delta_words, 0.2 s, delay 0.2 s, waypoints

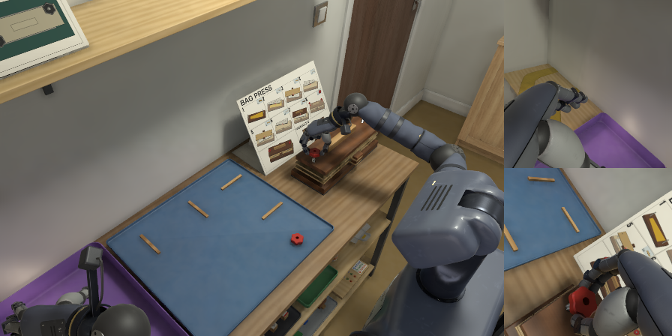R 208 877 1024, 0 100 -1, -97 0 25, 33, tips 15 22 124, 24 70 125, 7 70 125, -10 42 56, -22 42 51. L -335 608 331, -32 65 69, 93 7 36, 96, tips 15 12 123, 21 -106 124, 4 -106 125, -13 -107 122, -28 -104 102. Camera 1029, -1 68 73, 100 1 0

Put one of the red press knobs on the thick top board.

R down 12 near 2 tipaway 0 close 14t501515496i499492498m500493498r500500500l500500500 L left 1
